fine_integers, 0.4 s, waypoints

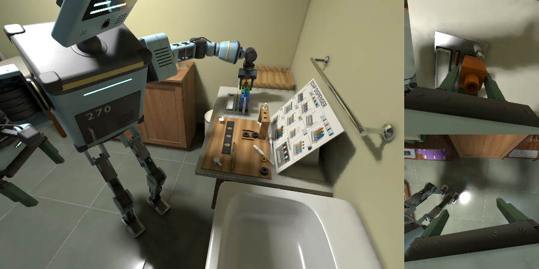R 363 -274 296, 10 12 -99, 75 -66 -1, 110. L 225 801 92, 0 0 -100, 84 54 0, 56. Base. Camera 823 -210 657, -54 54 -64, 72 70 -1
36306,-27358,29607,-27888,-12658,-2188,11000,22465,80113,9234,15059,27568,16,5608,0,0,0

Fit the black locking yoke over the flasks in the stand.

36321,-27341,29604,-27888,-12659,-2188,11000,22458,80115,9630,15072,27577,-7,5976,-6,-5,-2
